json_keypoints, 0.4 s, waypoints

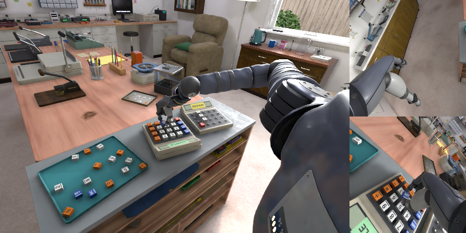R 398 -516 76, 0 0 -100, 86 -52 0, 7, tips 15 31 124, 15 62 126, 7 45 62, -10 43 56, -22 42 51. L 503 197 294, 0 0 -100, -100 0 0, 96, tips 15 12 123, 21 -106 124, 4 -106 125, -13 -107 122, -28 -104 102. Base. Camera 255 123 534, 13 -83 -55, -98 -19 6
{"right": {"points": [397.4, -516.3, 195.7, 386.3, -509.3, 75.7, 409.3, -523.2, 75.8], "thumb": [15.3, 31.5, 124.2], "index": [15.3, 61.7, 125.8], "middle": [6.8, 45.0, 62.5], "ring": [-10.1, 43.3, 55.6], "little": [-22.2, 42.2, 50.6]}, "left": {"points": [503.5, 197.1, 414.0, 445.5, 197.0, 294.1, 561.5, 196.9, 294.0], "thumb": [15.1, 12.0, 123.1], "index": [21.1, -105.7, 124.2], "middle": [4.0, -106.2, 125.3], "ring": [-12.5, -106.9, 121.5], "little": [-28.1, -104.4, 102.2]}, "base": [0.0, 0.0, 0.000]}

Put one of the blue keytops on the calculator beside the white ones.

{"right": {"points": [314.7, -604.3, 195.7, 307.7, -597.6, 75.6, 321.6, -612.0, 75.7], "thumb": [16.1, 45.5, 120.2], "index": [17.4, 47.5, 121.3], "middle": [6.7, 45.0, 62.4], "ring": [-10.2, 43.5, 55.5], "little": [-21.8, 42.2, 50.5]}, "left": {"points": [503.4, 197.1, 413.7, 445.4, 197.1, 293.7, 561.4, 197.0, 293.7]}, "base": [0.1, 0.0, 0.000]}
